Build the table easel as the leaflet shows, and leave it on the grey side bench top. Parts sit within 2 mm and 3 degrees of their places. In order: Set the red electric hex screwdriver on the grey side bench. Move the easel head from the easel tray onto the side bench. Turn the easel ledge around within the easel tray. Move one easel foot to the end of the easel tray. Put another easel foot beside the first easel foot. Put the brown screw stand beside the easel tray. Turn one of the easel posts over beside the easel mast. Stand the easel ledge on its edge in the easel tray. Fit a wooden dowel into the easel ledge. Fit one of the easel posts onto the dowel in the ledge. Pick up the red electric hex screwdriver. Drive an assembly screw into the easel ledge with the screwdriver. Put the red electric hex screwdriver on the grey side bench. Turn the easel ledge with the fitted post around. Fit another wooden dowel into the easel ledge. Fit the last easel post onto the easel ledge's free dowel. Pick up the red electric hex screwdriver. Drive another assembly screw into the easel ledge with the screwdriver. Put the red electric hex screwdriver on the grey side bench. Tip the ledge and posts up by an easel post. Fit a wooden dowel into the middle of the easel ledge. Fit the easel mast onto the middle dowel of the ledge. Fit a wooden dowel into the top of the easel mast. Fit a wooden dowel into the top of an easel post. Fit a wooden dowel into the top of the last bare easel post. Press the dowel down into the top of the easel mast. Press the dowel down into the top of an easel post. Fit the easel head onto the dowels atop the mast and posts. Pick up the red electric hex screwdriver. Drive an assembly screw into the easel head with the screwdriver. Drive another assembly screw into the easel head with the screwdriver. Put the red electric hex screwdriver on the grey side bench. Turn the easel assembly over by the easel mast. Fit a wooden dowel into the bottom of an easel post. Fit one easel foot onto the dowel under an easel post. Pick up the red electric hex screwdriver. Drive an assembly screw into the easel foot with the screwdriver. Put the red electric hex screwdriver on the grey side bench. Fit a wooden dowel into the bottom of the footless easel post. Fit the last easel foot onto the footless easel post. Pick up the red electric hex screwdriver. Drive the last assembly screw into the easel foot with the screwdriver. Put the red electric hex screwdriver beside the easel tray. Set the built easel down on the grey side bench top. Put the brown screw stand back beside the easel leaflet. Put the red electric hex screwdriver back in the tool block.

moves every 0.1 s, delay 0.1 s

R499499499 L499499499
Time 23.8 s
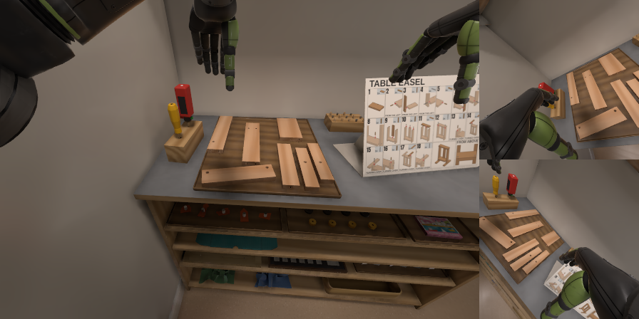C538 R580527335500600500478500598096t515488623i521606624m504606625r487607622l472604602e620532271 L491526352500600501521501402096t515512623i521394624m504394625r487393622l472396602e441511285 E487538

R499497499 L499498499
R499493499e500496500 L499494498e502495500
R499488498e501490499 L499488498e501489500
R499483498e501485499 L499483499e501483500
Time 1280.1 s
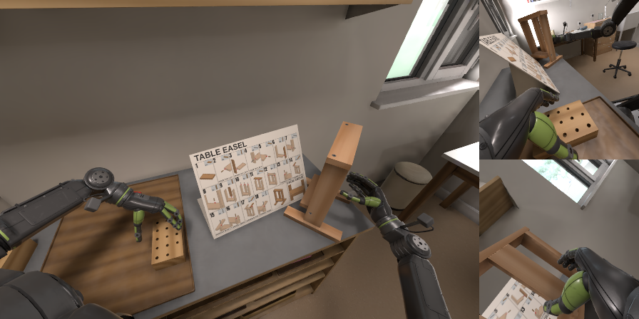C540 R590618356419490558559494581076t515502624i521591625m504593626r488591622l472593608e584622238 L439639327520590461405508471096t515512623i521396625m504394626r487393622l472396602e379584275 E522540

R502490464495489501500t501514500i499492500m500496500e527497468 L506517502500502500500
R497491458493488500500t500496500i500502500m500499500 L504516500
R492492455491487500500t500495500 L501514499
R486493456490486499500 L500510498
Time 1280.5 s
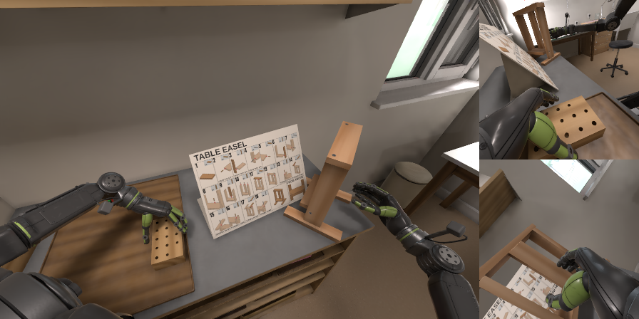C540 R588615340411495546546503589064t515509625i521587626m504589626r488590622l472592608e595620222 L441646329519590460404508473096t515512623i521396625m504394626r487393622l472396602e381589277 E522540

R480493459490486498500 L500505499
R472489467492487496500 L500503499l499500500
R463486474494488493500
R458484478495488491500e518483489 L500501499500500501500
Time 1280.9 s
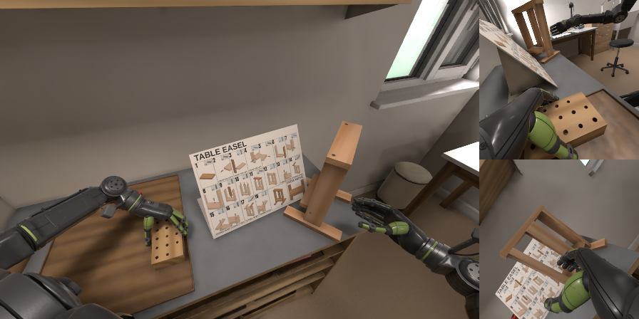C540 R577611323404505528528514595070t515505625i521589626m504590626r488590622l472591608e604615211 L441648329519590461404508473096t515512623i521396625m504394626r488393622l473395602e382590277 E522540

R457484479496489491500e518482493
R459484478497491491500
R461486477498492491500 L499500498l498501500
R467489479499494493500
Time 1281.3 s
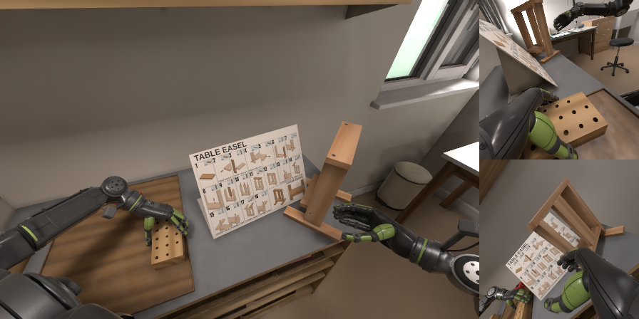C540 R559606313403520513516517597070t515505625i521589626m504590626r488590622l472591608e611607208 L441648329519590461404508473096t515512623i521396625m504394626r488393622l473395602e382590277 E522540

R474491482499495494500 Ll497501501
R481493486499496496500 Ll497500500
R486494490499497497500
R491497493
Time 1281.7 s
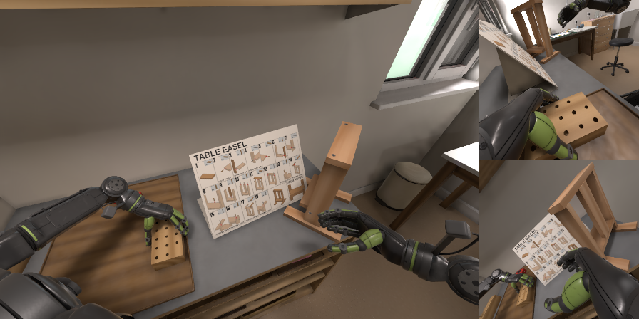C540 R548603306404528506511518598070t515505625i521589626m504590626r488590622l472591608e613605208 L441648329518590461404508473096t515512623i521396625m504394626r488393622l472396602e382590277 E522540

R495498496500499499500
hold
hold
R500499499 Lt500490502i500505501m500505500r500505500l499501501
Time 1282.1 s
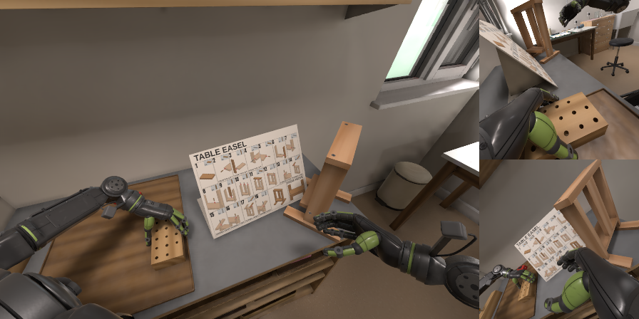C540 R546603305405529505510518598070t515505625i521589626m504590626r488590622l472591608e613605208 L441648329518590461404508473096t515512623i521396625m504394626r488393622l472396603e382590277 E522540

Li500505501l500502501
Lt500491501i500502500r500504500l500501501
Lt499499500i500497499m500504499r500504500l500499499
R500499499 Lr500504500
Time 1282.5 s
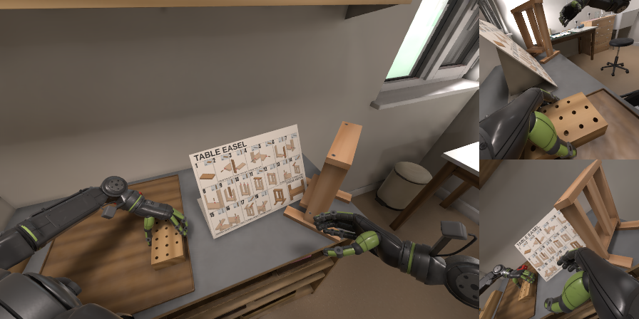C540 R546603305405529504510518598070t515505625i521589626m504590626r488590622l472591608e613605208 L441648329519590461404508473092t515507624i521398626m504401625r488400622l472396602e382590277 E522540

Lm500504500r500504500
Lm500506500r500504500
Lr500504500
Lt500497501m501500500r500502500l499502501
Lt500480502i500506501m500503500
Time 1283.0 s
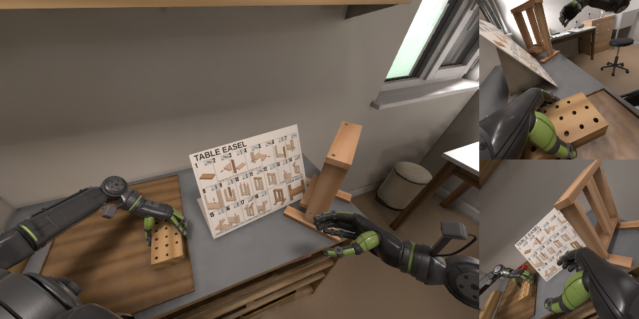C540 R546603305405529504510518598070t515505625i521589626m504590626r488590622l472591608e613605208 L441648329518590461404508473091t516508624i521398626m504404625r488405622l473397603e382590277 E522540

Lt501462500i500515503m500508500l499503502
Lt501450496i499521503m500513499r500506500l499503502
Lt501452496
Li499521503r500507500l500502501
Lm500513500
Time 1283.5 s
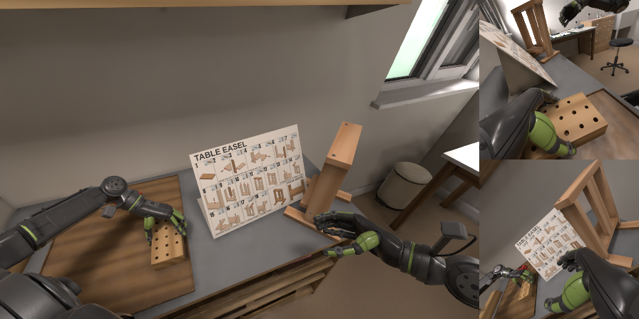C540 R546603305405529504510518598070t515505625i521589626m504590626r488590622l472591608e613604208 L441648329519590461404508473086t516504624i521401626m504405625r487406622l473398603e382590277 E522540

hold
hold
Lr501505500
hold
R500500499
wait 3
L500492499
L500482499e494486501
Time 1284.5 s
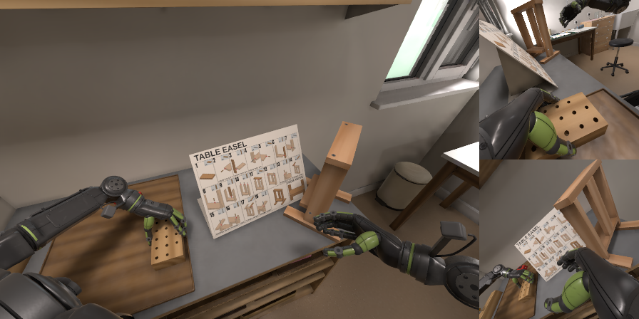C540 R546603305405529504510518598070t515505625i521589626m504590626r488590622l472591608e613605208 L441647329518590461404508473086t516504624i521401626m503405626r488405621l473399604e382589277 E522540

R500499499 L499475501500498500500e492481501
L498472503500497500500t501453496i500518503m502513499l499501501
L493474508500492500500
L488479513500488500500
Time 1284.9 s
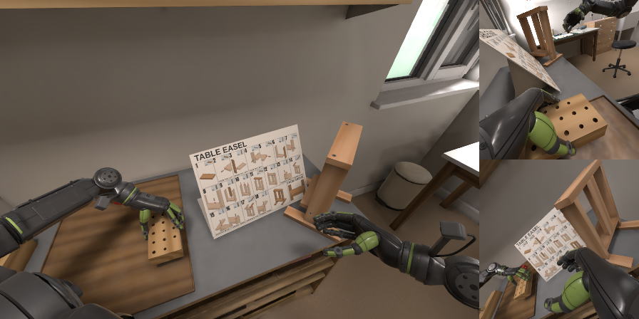C540 R546603305405529504510518598070t515505625i521589626m504590626r488590622l472591608e613605208 L440637331521590462406508467085t515504624i521402627m504405626r488405621l473400604e378582276 E522540

L484486516500484500500r500506501l499499500
L483490518500482500500
L483492518500482501500r500508501
L483492519501482501500
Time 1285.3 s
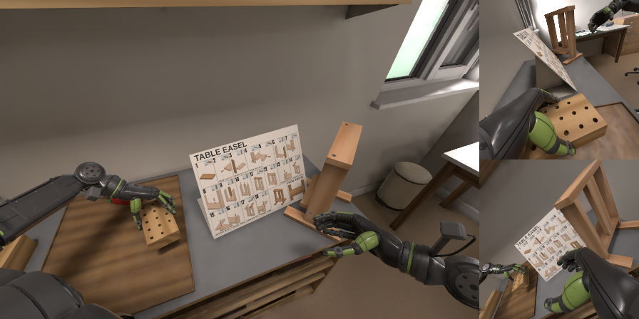C540 R546603305405529504510518598070t515505625i521589626m504590626r488590622l472591608e614605208 L433633339530590468417508444085t515504624i521402627m504405626r488405622l472399604e377581272 E522540

L483492519501482500500
L485493520500482500500e498498495
L487494521500482501500e498496498
L489495522501482501500e499497500
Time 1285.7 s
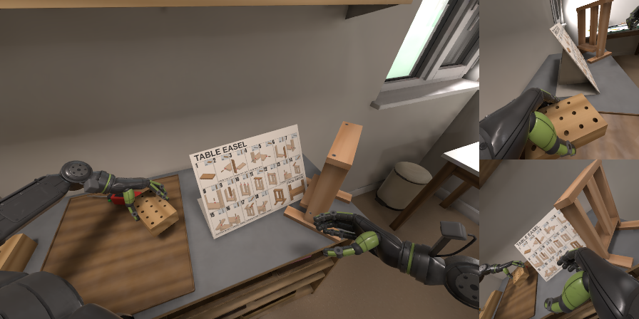C540 R546603305405529504510518598070t515505625i521589626m504590626r488590622l472591608e614605208 L427631349537590478436508424085t515504624i521402627m504405626r488405622l472399604e376581270 E522540

L491496523501482500500e499496502
L494497524501483500500
L497499525501482501500
L499500526501482501500
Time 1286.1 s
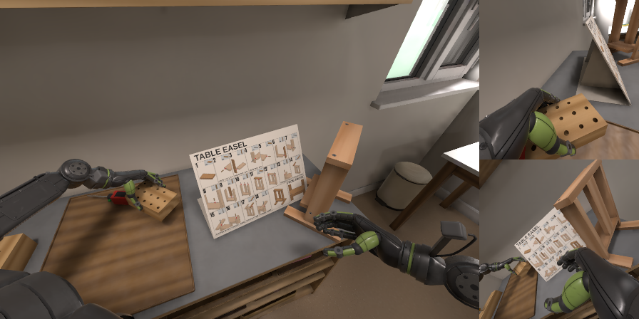C540 R546603305405529504510518598070t515505625i521589626m504590626r488590622l472591608e614605208 L424631360542590489459508409085t515504624i521402627m504405626r488405622l472399604e376579272 E522540

L500501527501482501500
L501501527500482501500
L503501526500483500500
L503501524501485500500e504480522
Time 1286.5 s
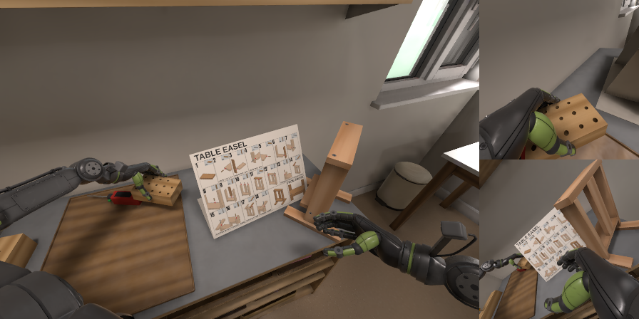C540 R546603305405529504510518598070t515505625i521589626m504590626r488590622l472591608e614605207 L424633373543590500485507401085t515504624i521402627m504405626r488405622l472399604e377571280 E522540

L502501523501486501500e506497516
L504501523501486501500e508515511
L508502523501486500500
L513504524501487500500
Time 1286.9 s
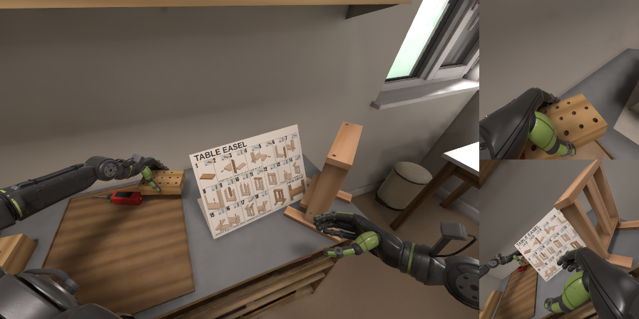C540 R546603304405529505510518598070t515505625i521589626m504590626r488590622l472591608e614605207 L426635384542590510506508400085t515504624i521402627m504405626r488405622l472399604e380576285 E522540

L518506524501488500500
L522506520500491501500
L523506516500495501500
L524506513501498500500
